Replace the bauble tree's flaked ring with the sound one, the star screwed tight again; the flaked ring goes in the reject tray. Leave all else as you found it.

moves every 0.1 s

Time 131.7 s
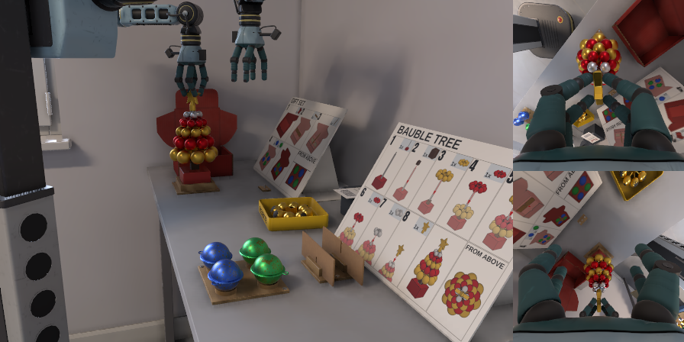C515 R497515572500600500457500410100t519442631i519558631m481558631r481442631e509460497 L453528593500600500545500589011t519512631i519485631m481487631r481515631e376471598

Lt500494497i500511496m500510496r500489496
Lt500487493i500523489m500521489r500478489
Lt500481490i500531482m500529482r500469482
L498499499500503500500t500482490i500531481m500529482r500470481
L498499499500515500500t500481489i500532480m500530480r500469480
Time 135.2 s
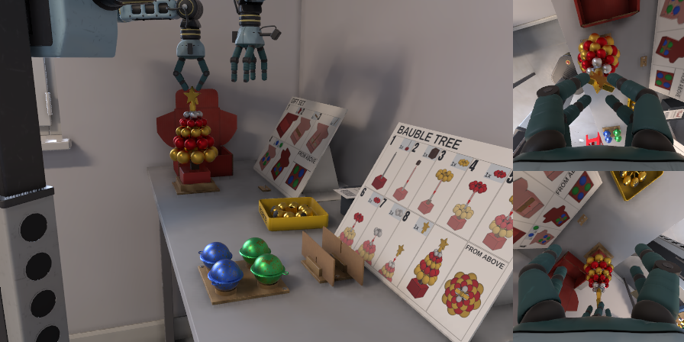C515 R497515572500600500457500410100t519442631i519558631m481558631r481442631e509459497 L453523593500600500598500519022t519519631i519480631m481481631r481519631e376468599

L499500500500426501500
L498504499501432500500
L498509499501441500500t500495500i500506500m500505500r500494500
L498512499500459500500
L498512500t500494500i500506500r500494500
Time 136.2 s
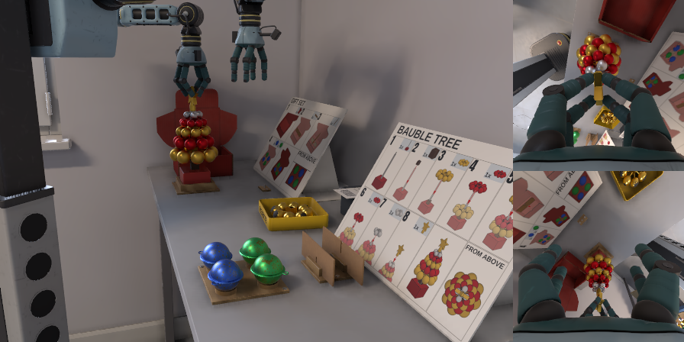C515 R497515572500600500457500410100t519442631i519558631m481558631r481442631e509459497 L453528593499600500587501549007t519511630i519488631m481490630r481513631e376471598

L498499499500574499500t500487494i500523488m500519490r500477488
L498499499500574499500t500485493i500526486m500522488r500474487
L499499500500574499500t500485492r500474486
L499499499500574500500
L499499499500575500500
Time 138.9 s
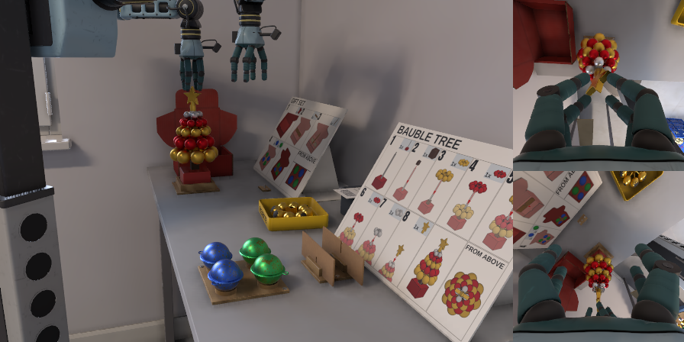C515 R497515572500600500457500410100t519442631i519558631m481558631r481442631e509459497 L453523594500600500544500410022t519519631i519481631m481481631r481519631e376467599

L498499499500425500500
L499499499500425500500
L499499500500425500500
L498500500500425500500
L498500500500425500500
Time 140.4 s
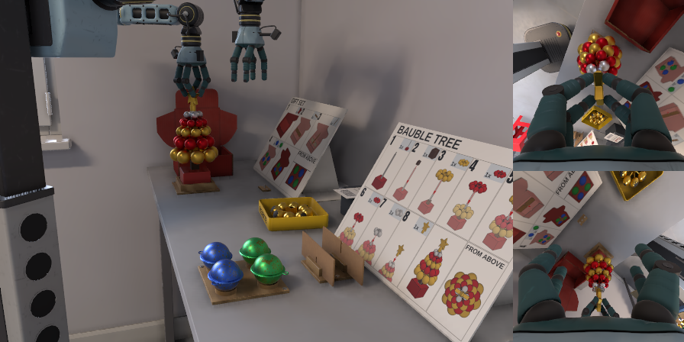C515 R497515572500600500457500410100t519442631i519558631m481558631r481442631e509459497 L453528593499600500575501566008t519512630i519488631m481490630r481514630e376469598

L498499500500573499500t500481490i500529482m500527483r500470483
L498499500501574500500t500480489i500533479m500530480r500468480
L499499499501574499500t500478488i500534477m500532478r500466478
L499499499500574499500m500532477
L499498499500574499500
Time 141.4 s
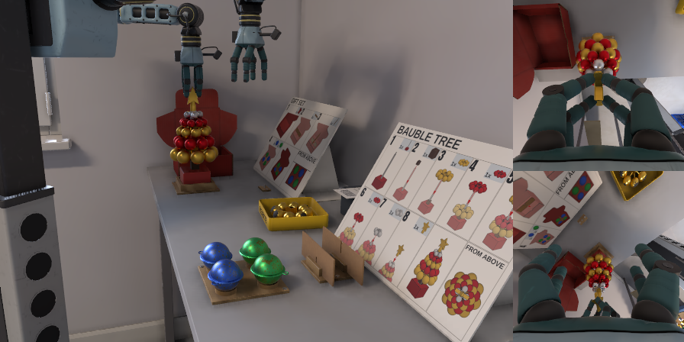C515 R497515572500600500457500410100t519442631i519558631m481558631r481442631e509459497 L453528593500600500514500401005t519510629i519489630m481491629r481512630e376468598

L498499500500561500500t500499500i500499500m500499500r500499500
L499497500500545500500t500502500i500498500m500498500r500502500
L499495499500526500500t500504500i500497500m500496500r500504500
L499491499500506500500
L498487499500489500500
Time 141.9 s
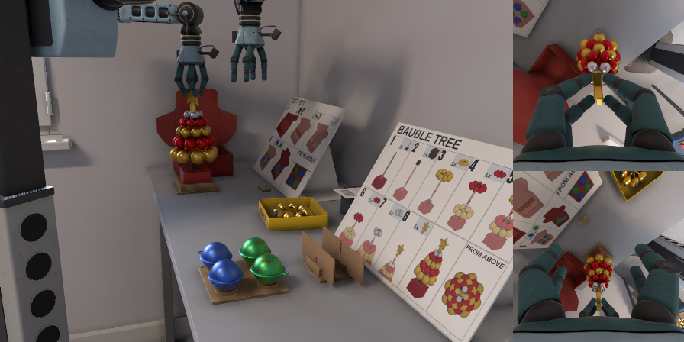C515 R497515572500600500457500410100t519442631i519558631m481558631r481442631e509459497 L453527593500600501456500410014t519514630i519484631m481487630r481516630e376467598

L498486499500470500500i500500499r500500499
L498490500500450500500t500502500i500499499m500497500r500501500
L498494500500435500500t500503501i500498500m500496501r500501501
L498498500500428500500t500503501i500497501r500502501
L498499499500426500500m500497501
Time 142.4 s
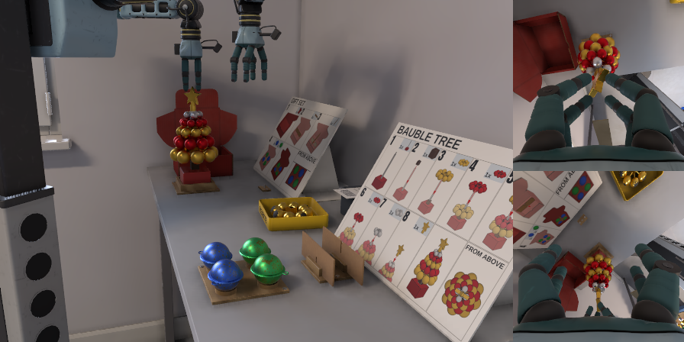C515 R497515572500600500457500410100t519442631i519558631m481558631r481442631e509459497 L453523594500600500523500403018t519517630i519483630m481483630r481518631e376466599

L498499499500425500500t500502501
L498499499500425500500
L499499499500425500500
L499500499500425500500
L499500500500425500500
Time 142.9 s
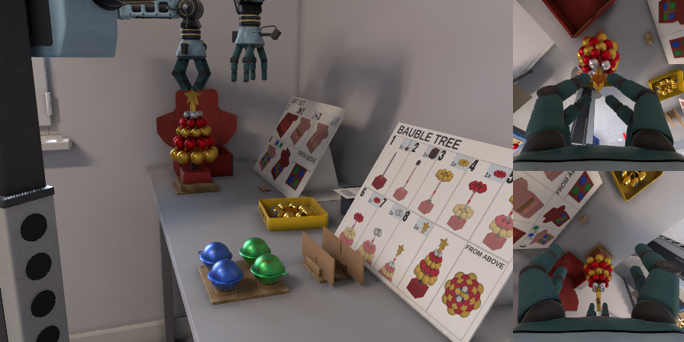C515 R497515572500600500457500410100t519442631i519558631m481558631r481442631e509459497 L453523593500600500597500476021t519519631i519481631m481481631r481518631e376466599

L498500500501425500500
L498499500501425500500
L498501499500429500500
L498506499500435500500
L498511499500449500500t500495500i500505500m500504500r500496500
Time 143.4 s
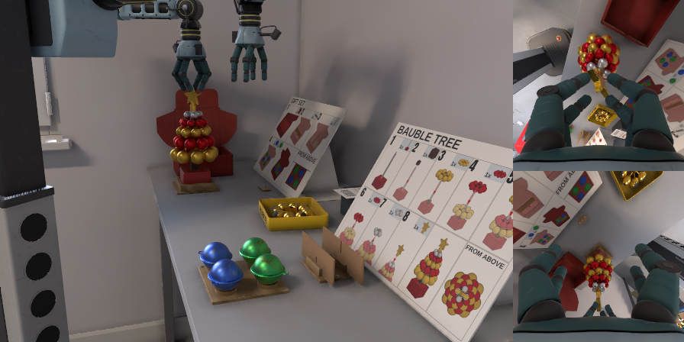C515 R497515572500600500457500410100t519442631i519558631m481558631r481442631e509459497 L453524593500600500569500572021t519519631i519481631m481481631r481518631e376467599

L498513500500468500500
L498511500500484500500t500495500i500505500m500504500r500496500
Lt500495500i500505500m500504500r500501500
Lt500496500i500499500m500504500
L499500499t500499500i500501500m500501500r500499500
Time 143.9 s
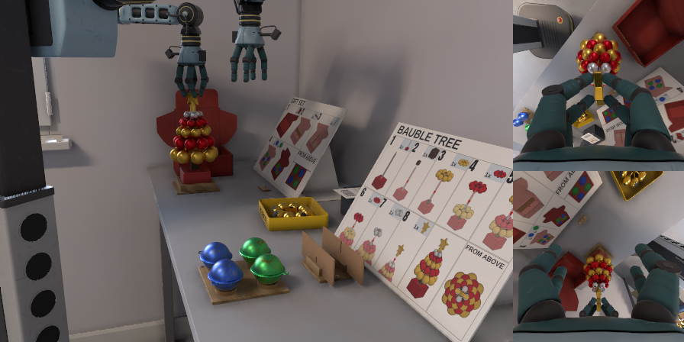C515 R497515572500600500457500410100t519442631i519558631m481558631r481442631e509459497 L453528594500600500545500589010t519512632i519485631m481488631r481517631e376469598

Lt500492496i500513494m500511495r500487495
Lt500485492i500525488m500521489r500476489
Lt500482490i500529484m500525485r500472485
Lm500524486r500474486
Lt500483491i500529484r500474486
L499498498i500529483m500525485r500473485
hold
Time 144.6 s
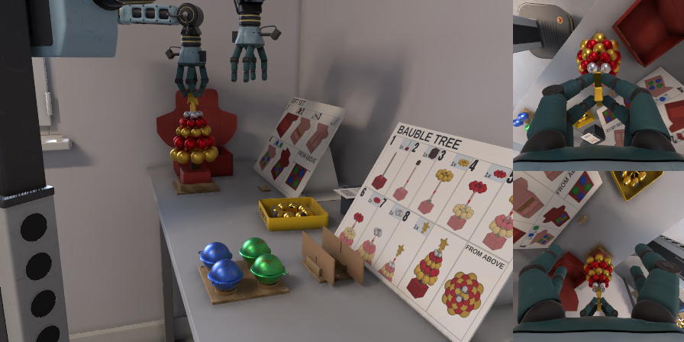C515 R497515572500600500457500410100t519442631i519558631m481558631r481442631e509459497 L453528593500600500546500589006t519510630i519488631m481490629r481512630e376469598

hold
hold
L498498499500515500500
L498498499500532500500
L498498499500551500500
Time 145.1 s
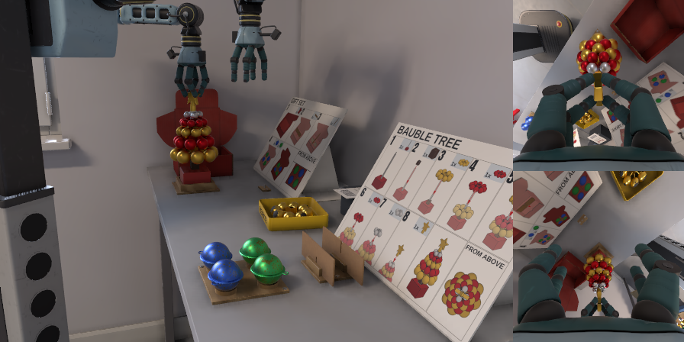C515 R497515572500600500457500410100t519442631i519558631m481558631r481442631e509459497 L453528593500600500558500582006t519510630i519488631m481490629r481512630e376469598

L498498499500563500500
L498498499500570499500
L498499499500573499500
L498499499500574499500
L498499499500575500500
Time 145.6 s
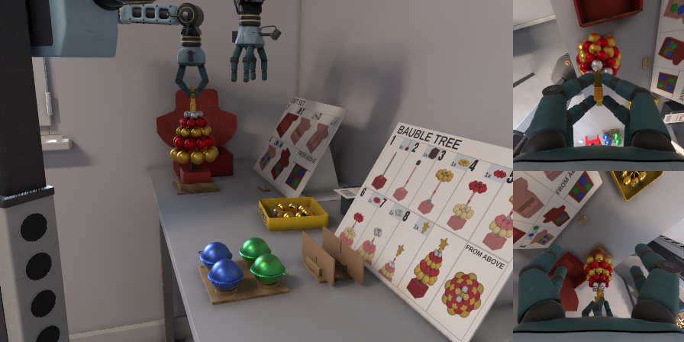C515 R497515572500600500457500410100t519442631i519558631m481558631r481442631e509459497 L453528593500600500600500498006t519510630i519488631m481490629r481512630e376468598

L498498499500575500500
L498498499500575500500
L498498499500574499500
L498498499500574499500
L498499499500574500500
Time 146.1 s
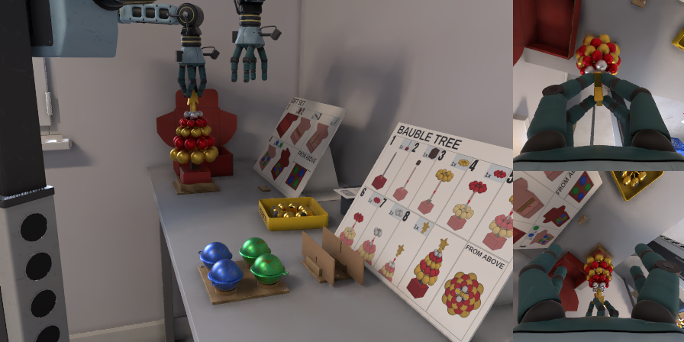C515 R497515572500600500457500410100t519442631i519558631m481558631r481442631e509459497 L453528593500600500545500411006t519510630i519488631m481490629r481512630e376468598

L498499499500573500500t500487494i500523488m500519490r500479490
L498498499500566500500t500496498i500508497m500507497r500493497
L498498499499555500500t500501500i500499500m500499500r500501500
L498496500499535500500t500503500i500497500m500497500r500503500
L498493500500516500500t500505500i500496500m500496500r500504500
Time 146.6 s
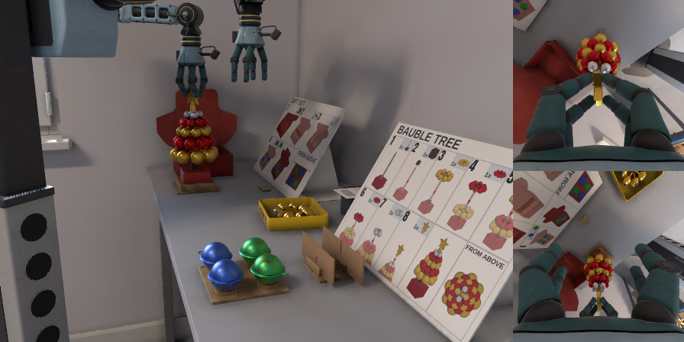C515 R497515572500600500457500410100t519442631i519558631m481558631r481442631e509459497 L453528593500600500459500409011t519512630i519485631m481488630r481515630e376467598

L498488499500496500500t500504500m500497500
L498486499500480500500
L499488499500460500500t500502500m500498500r500499500
L499493500500442500500t500502501i500499500m500497501r500501501
L499496500500431500500t500503501m500497501
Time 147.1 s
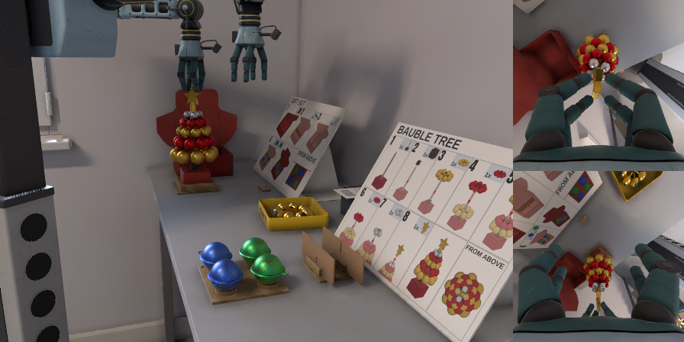C515 R497515572500600500457500410100t519442631i519558631m481558631r481442631e509459497 L453524593500600500492500400018t519517630i519482631m481484630r481517630e376465598

L498498500500426500500i500499500m500497501
L498499499500425500500i500499500r500501500
L498500499500425500500r500501500
L498500499500425500500
L498499500500425500500
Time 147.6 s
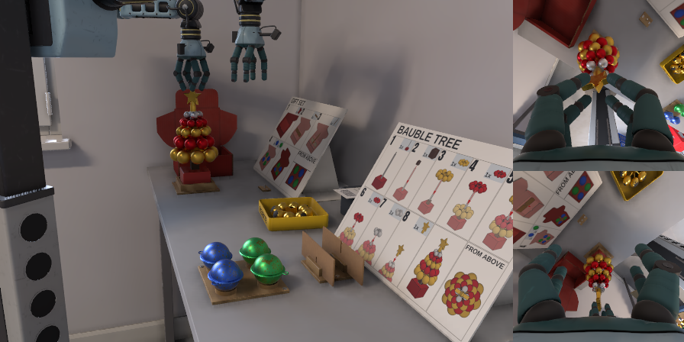C515 R497515572500600500457500410100t519442631i519558631m481558631r481442631e509459497 L453523593500600500584500446021t519519631i519481631m481482631r481519631e376465599

L498499500500425500500
L498499500500425501500
L498500499500425501500
L499500499500426501500
L499504499500432500500
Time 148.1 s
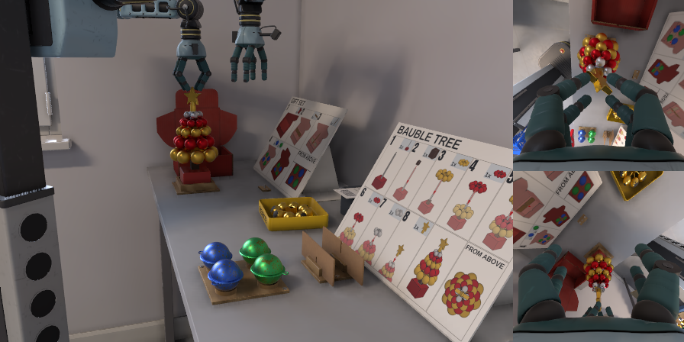C515 R497515572500600500457500410100t519442631i519558631m481558631r481442631e509459497 L453523593500600500587501549021t519519631i519481631m481482631r481519631e376466599

L498508499500441500500
L498512499500459500500
L498513500500476500500t500495500i500505500m500505500r500495500
hold
Lt500495500i500505500m500505500r500498500
